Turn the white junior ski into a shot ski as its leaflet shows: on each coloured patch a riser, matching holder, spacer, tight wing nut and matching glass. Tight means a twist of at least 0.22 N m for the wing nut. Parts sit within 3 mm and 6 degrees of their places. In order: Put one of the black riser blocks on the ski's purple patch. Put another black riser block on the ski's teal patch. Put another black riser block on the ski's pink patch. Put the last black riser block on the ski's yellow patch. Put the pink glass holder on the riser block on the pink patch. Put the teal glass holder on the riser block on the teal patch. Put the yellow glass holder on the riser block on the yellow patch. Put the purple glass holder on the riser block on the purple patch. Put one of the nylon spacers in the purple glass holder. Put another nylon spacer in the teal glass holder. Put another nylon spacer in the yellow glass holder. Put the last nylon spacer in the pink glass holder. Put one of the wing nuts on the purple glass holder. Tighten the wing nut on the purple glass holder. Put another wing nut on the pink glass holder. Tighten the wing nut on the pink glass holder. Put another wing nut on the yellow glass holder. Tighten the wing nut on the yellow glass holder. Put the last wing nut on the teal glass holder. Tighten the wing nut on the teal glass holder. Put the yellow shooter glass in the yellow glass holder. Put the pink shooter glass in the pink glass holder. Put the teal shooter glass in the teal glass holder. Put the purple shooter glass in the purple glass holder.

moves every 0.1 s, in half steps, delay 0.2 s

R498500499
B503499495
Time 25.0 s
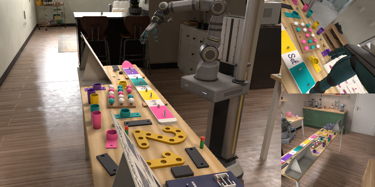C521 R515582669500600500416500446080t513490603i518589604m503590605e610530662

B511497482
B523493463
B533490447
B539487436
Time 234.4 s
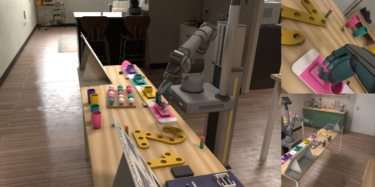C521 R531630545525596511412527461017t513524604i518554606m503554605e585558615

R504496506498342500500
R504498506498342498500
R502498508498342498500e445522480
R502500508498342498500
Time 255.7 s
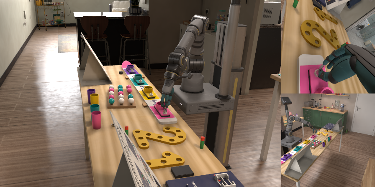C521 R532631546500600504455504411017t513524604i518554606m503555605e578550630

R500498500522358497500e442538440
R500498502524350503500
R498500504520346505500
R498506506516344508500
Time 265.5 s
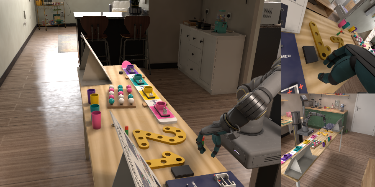C521 R552626443500600500424500565023t512521604i517557605m503557605e627566484

R399498601502494500500
R397498603500494500500
R397498603500494502500
R399500603500494502500
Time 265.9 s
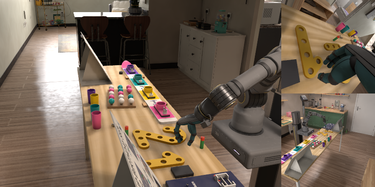C521 R536626459500600501422500562023t512521604i517557605m503557605e621562488

R399500603500494502500
R399500601500494502500
R397498603500494502500
R397498601500494502500
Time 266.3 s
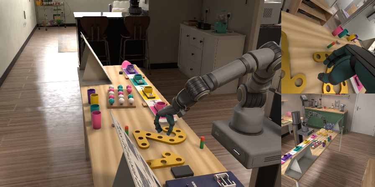C521 R520627476500600501420499560023t512521604i517557605m503557605e613560491

R397500603500494502500
R399500601500494502500
R399500603500494502500
R399502603500494500500
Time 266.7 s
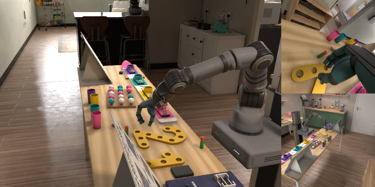C521 R504626493499600501418499557023t512521604i517557605m503557605e602560494

R399506601500494500500
R401512599500494500500
R409522591498494502500
R421532579498494502500
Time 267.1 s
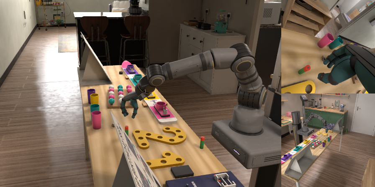C521 R488627510499600501416499554023t512521604i517557605m503557605e588564500

R445542555
R466544532500496502500
R484534514
hold
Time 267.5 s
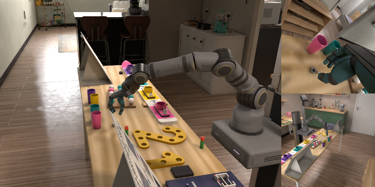C521 R474631523499600501414499552023t512521604i517557605m503558605e576571507

hold
hold
hold
hold
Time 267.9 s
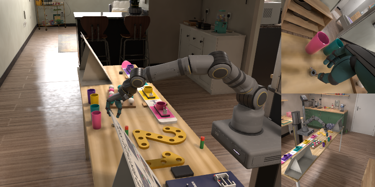C521 R472635525499600501414498551023t512521604i517557605m503557605e574573507

hold
R500500498
R502500498
hold
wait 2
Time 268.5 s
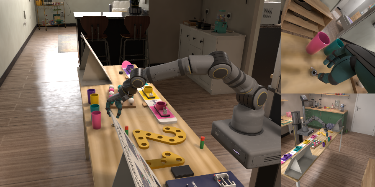C521 R472636525498600501414498551023t512521604i517557605m503557605e574573507

hold
R498514500
R498530500
R498546500
R500548500
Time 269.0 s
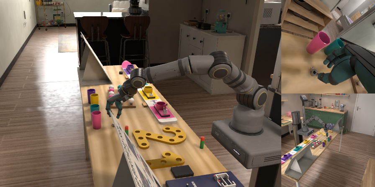C521 R472636525498600501414498551023t512521604i517557605m503557605e574573507

R500542500
R500534500t500503500i500497500m500498500
R500522500t500505500i500495500m500496500
R500512502
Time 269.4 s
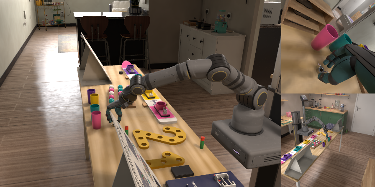C521 R472644525499600501414498551023t512521604i517557605m503557605e572575506

R500506502t500504500i500495500m500496500
Rt500504500i500495500m500496500
Rt500499500i500499500m500496500
Rm500496500
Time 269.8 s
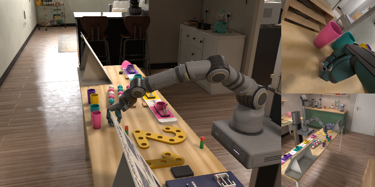C521 R472646525498600501414498551014t512526604i518552606m504553605e572576506

Ri500501499m500496500
Rm500496500
R500486502500498500500
R502462502500494500500t501505499i500497499m500500499
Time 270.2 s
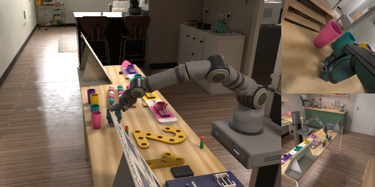C521 R472646525498600501414498551013t512524604i518552605m503549605e572576506

R508432516500486500500t501506499i500496500
R521408536500478500500t501506499m500501500
R535406564500470500500t500500501i500501501m500499501
R549420591500466500500t500502501i500496501m500497501
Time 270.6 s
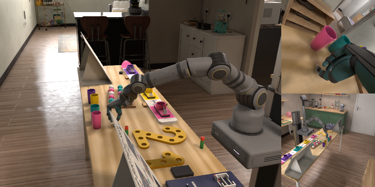C521 R473640526498600501412498547007t513528604i518549605m503548604e573574507

R562444613500464500500t499502501i500496500m500496500
R568466625500464500500t500505500i500494500m500495500
R572482629500464498500t500505500i500495499
R572492631500462498500t500505500
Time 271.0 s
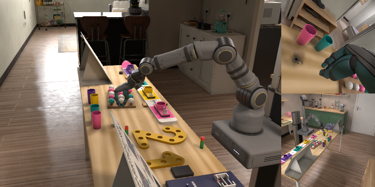C521 R481628540498600501405498530002t513530605i518546606m503545605e581561519

R572496631500462498500t500502499i500497499e537478579
R572498633500462500500t500506498i500494499m500498499
R572498633500462500500t501510496i499492497m500496498
R572498633500462500500t501508498i499494498m500497499
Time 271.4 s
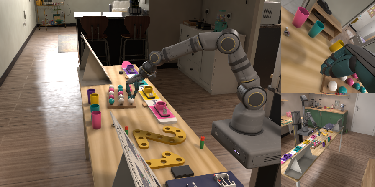C521 R493626561498600500400498510000t513534605i518543605m503542605e589555534

R572502633500462500500t501503499i499497499m500499500
R572506631500464500500t501503499
R570512625500464500500
R564522615500468500500
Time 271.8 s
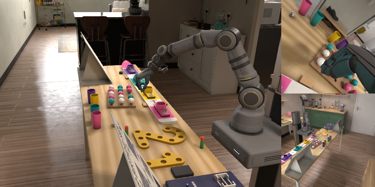C521 R505626582498600500401498489000t512535604i518542605m503541605e592554545

R549532591500472500500
R533544562500480500500i500497499
R516542532
hold
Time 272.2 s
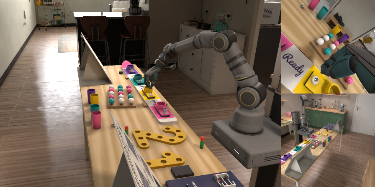C521 R515630600498600499404498471000t512534604i517542605m503541605e591558555

R502512504502498498500
R500502500
hold
R500500498500500500500
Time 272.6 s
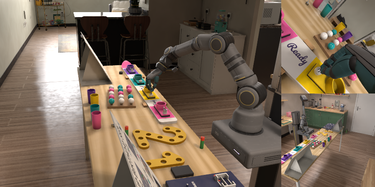C521 R517634603498600499405498468000t512535604i518542606m503541605e590561559

hold
hold
R498480486500508500500t500503499
R494464468500516500500t500499499i500502500m500504500
R489454434500526500500t500492500i501510501m500510500
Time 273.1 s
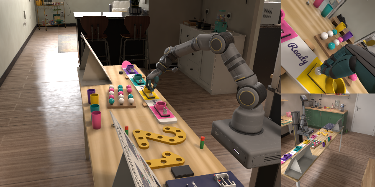C521 R517635603498600500405498468000t512535604i518542606m503541605e590561559

R487460402500532500500t500487500i501513501m500514501
R482472376500536500500i500515501m500511500
R482484362500540500500i499508499m500508500
R476492358500542500500
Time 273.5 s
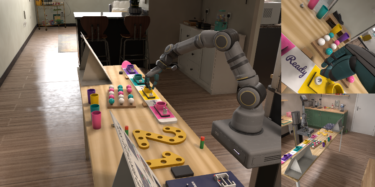C521 R515629595498600500402498479007t512529604i518549606m503549605e594556552

R470496358500542500500
R458498361500542500500
R446500365500542500500
R432500371498542502500
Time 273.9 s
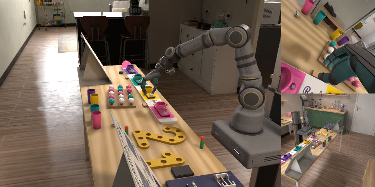C521 R512627572499600501400499502022t512522604i518557605m503557605e601550539

R420500377498542502500
R408498385498542502500
R400500393500544500500
R393502400500544500500
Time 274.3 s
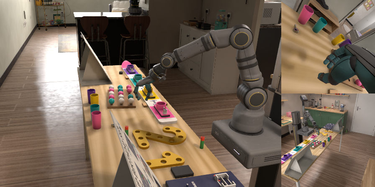C521 R502627551499600500403499525023t512521604i517557605m503557605e599550531

R393508406500544502500
R399520415500540502500
R415534427500536502500
R439544449500528502500
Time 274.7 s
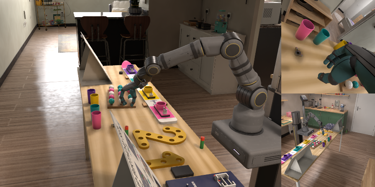C521 R485627535499600501412499547023t512521604i517557605m503557605e585558519

R464548469500520502500
R484536486
hold
hold
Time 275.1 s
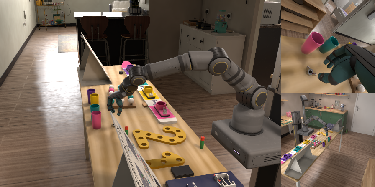C521 R473633525499600501422499562023t512521604i517557605m503557605e573571511

R500500500
hold
hold
R500514500
R500528500
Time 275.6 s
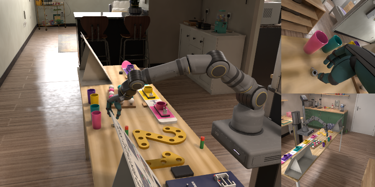C521 R472636524498600501423498564023t512521604i517557605m503557605e572573510

R500544500500498500500
R500548502
R500542502
R500532502t500503500i500498500m500497500
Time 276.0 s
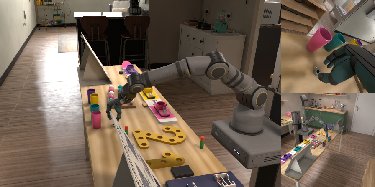C521 R472640524498600501423498563023t512521604i517557605m503557605e571574510

R500522500t500505500i500496500m500495500
R500514500i500496500m500495500
Rt500504500i500495500m500495500
Rt500503500i500495500m500495500
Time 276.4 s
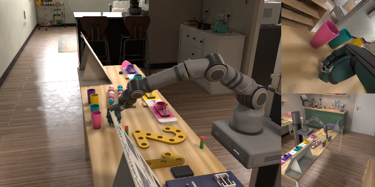C521 R472646524498600501422498563017t512524604i517555605m503554605e570576509

Rt500503500i500495500m500495500
Rt500499500i500499500m500499500
Rt501504499i500498499m500499499
Rt501509497i500495498m500499498
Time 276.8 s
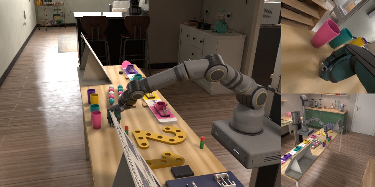C521 R472646524498600501422498563011t512526605i518551606m503549606e570576509

R500486502500498500500t501512496i500494497m500497498
R500460504500494500500t501511497i500494498
R508430516500484500500i499493498
R519408536500474500500
R535406566500464500500
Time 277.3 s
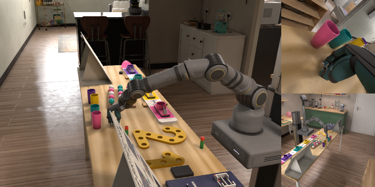C521 R472645524498600501422498562009t513528604i518551605m503549605e571575509

R549420593500460500500
R562444615500458500500
R568466625500458500500
R572482631500458498500
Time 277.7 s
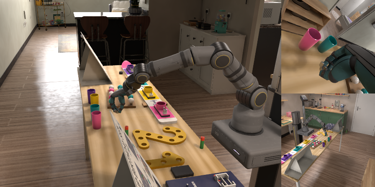C521 R477631532498600501412498548009t513528604i517551605m503549605e578564518

R572492631500456498500
R572496633500456498500
R572498633500456500500
R572498635500456500500
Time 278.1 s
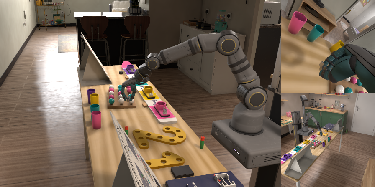C521 R489626553498600500403498526009t513528604i517551605m503549605e588555533

R572500635500456500500t500507498m501498500
R572502635500456500500t500506498i500494498
R572504633500456500500
R568512627500458500500t500507498
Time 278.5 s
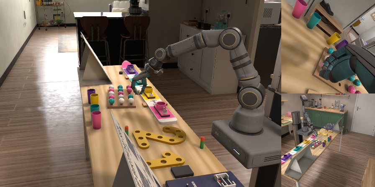C521 R501626574498600500400498502009t513528604i517551605m503549605e595553546

R562520617500460500500t501509498i500493498
R549532593500468500500t501510497
R533544562500476500500m500497499
R518542532502486500500
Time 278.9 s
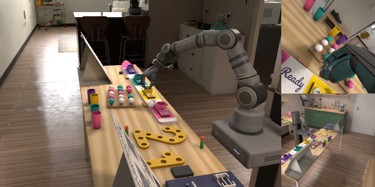C521 R512628594498600499402498478010t512527604i518551605m504549605e596557558

R508530512
R502512504t501506498i499495498m500498499
hold
hold
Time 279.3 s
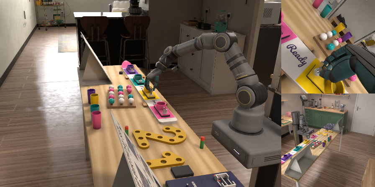C521 R516634602498600499405498468009t512528604i518551605m504549605e595561564

Rm500499499
hold
R498502500502500502500
R498506500502500506500
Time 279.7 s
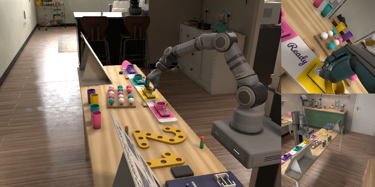C521 R517634603498600500405498468010t513527604i517551605m504549605e595561564

R498508500
R498510500502500504500
R498510500
R498508500
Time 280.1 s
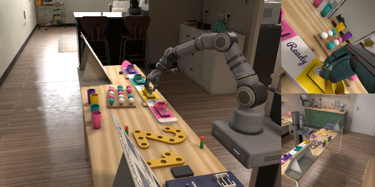C521 R516635603496600501405496468010t513527604i517551605m503549605e596561564

R500506500
hold
hold
hold
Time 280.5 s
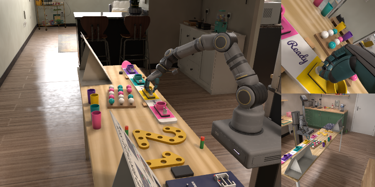C521 R516637603496600501406496467010t513527604i517551605m503549605e596562565

R500500500500528500500
R500498500500558500500
R500498500500594500500
R500500500500614500500
R500500500500618500500
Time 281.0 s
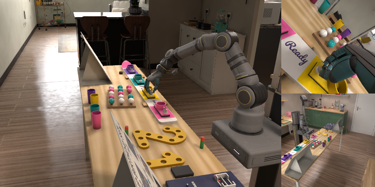C521 R516637603496600502402496479010t512528604i518551605m503549605e597560563

R500500500502610500500
R500500500502600500500
R500500502502596500500i500493498
R500502502500598500500t502508498i500492498m500498500
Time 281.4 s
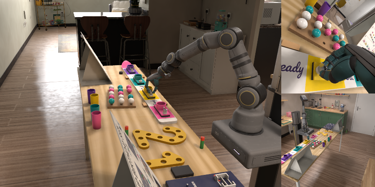C521 R517637603498600503408497540009t512528604i518552605m503549605e596554549

R500500502502602500500t502509498
R502498502502614500500
R502496502504630498500m500498499
R500498500504618498500
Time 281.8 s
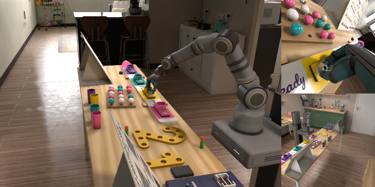C521 R517637603500600503442497581009t512528604i519551605m503548605e585557532

R500500500504580498500
hold
Rt503511497m500498499
hold
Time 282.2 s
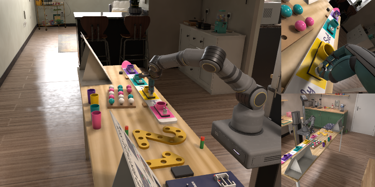C521 R516637603502600504501496600009t512527604i519550605m503548605e570571519

hold
R502500500t503508497i499496498
R502496502498500498500t501503500i500498500m500499500
R498486502490500500500t500499500i500501500m500501500
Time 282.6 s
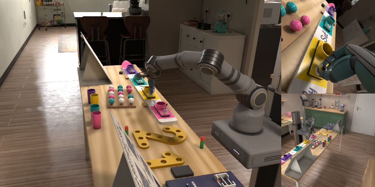C521 R516637603502600504506495600009t512527604i519550605m503548605e569573519

R492474504480494502500t500499500i500501500m500502500
R492464502474466502500t500499500i500502500m500503500
R494464500474430502500t500497500i500503500m500505500
R498470498482392500500t500498500i500503500m500505500
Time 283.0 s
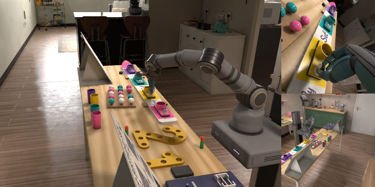C521 R516635603502600501506499600011t512525605i519551605m503549605e570571521

R500478496490368498500i499502500
R500488494490356494500t501500500
R498494494486352486500
R498496496486352480500
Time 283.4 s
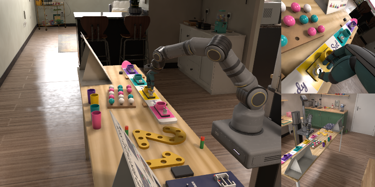C521 R516630602505599490459512590017t512523605i519554605m503554605e580560531

R498498496488350480500
R500500494494350486500
R504502494496350492500
R506502494498348498500
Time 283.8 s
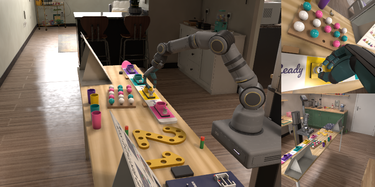C521 R516629602523597494408523531018t513524605i518554605m503554605e585559546

R508502498498348500500
R508506500498348500500
R508512500498358500500
R506528500498398500500
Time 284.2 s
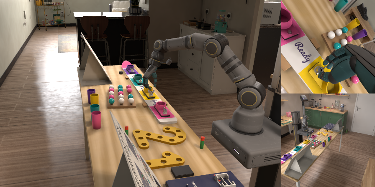C521 R517629601522596514417527451018t513524605i518554605m503554605e583565558

R502540500498452500500
R498536500500528498500
R494522498500592498500
R492506498500636500500
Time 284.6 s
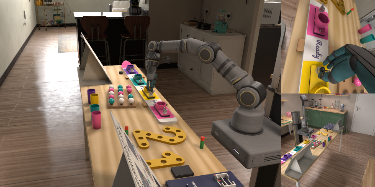C521 R517633602509597524462526411018t513524605i518554605m503554605e579574564

R492500500500654502500
R492498502500658502500m500500501e519446434
R494498506500658502500
R496498506500656510500t500501500
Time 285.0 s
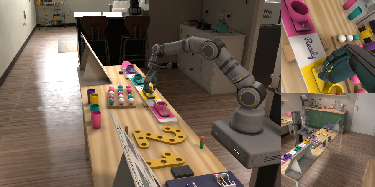C521 R517636601522596514419526448018t512523605i518554605m503555605e582567559

R498496506504656520500m500499500
R500498506512654524500
R500498504514654522500
R500498506514656514500m500498499
